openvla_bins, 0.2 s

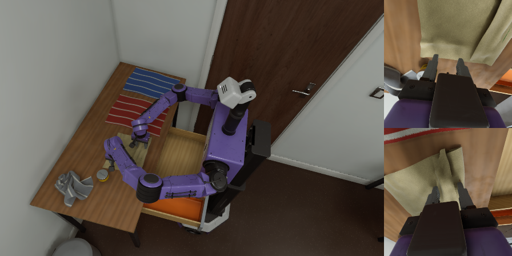R -303 102 1367, -14 56 82, 97 25 -1, 46. L -413 197 1259, -19 54 82, 96 27 5, 47. Base. Camera 1365, 14 -56 -82

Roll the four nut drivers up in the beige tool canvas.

124 125 126 128 128 128 125 128 128 128 128 128 128 127 128 128 128
